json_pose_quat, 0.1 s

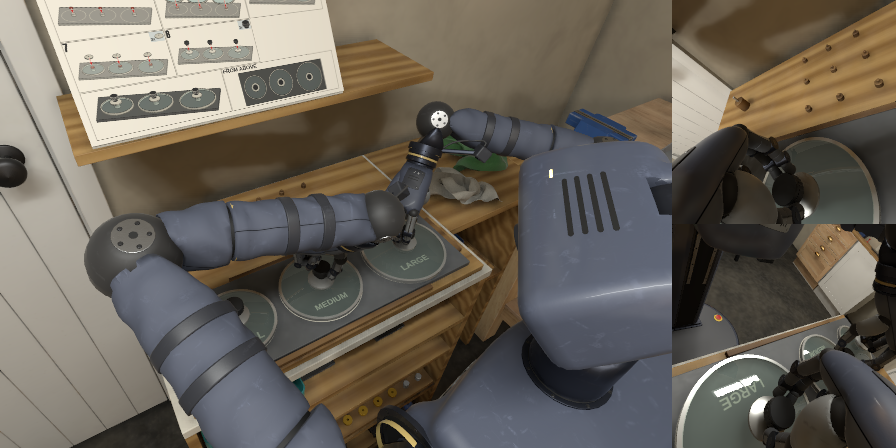R 434 -177 84, 0 0 -100, -49 87 0, 30, tips 15 23 125, 23 68 125, 6 67 125, -10 40 66, -21 39 59. L 439 23 85, 0 0 -100, -93 -37 0, 29, tips 15 -24 124, 24 -67 126, 6 -69 125, -10 -40 66, -21 -39 59. Base. Camera 11 306 671, 59 -43 -68, -54 -84 5
{"right": {"position": [0.434, -0.177, 0.084], "rotation": [0.001, 0.254, -0.967, -0.002], "gripper": 0.030, "thumb": [0.015, 0.023, 0.125], "index": [0.023, 0.068, 0.125], "middle": [0.006, 0.067, 0.125], "ring": [-0.010, 0.040, 0.066], "little": [-0.021, 0.039, 0.059]}, "left": {"position": [0.439, 0.023, 0.085], "rotation": [0.000, -0.827, 0.562, -0.001], "gripper": 0.029, "thumb": [0.015, -0.024, 0.124], "index": [0.024, -0.067, 0.126], "middle": [0.006, -0.069, 0.125], "ring": [-0.010, -0.040, 0.066], "little": [-0.021, -0.039, 0.059]}, "base": [0.000, 0.000, 0.000]}

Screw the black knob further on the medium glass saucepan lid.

{"right": {"rotation": [0.002, 0.151, -0.989, 0.002], "gripper": 0.012, "thumb": [0.015, 0.034, 0.123], "index": [0.023, 0.063, 0.124], "middle": [0.006, 0.065, 0.124], "ring": [-0.010, 0.040, 0.063], "little": [-0.020, 0.039, 0.056]}, "left": {"position": [0.439, 0.023, 0.084], "rotation": [0.000, -0.758, 0.652, -0.001], "gripper": 0.012, "thumb": [0.016, -0.031, 0.122], "index": [0.023, -0.064, 0.125], "middle": [0.006, -0.065, 0.124], "ring": [-0.010, -0.040, 0.063], "little": [-0.020, -0.039, 0.056]}}
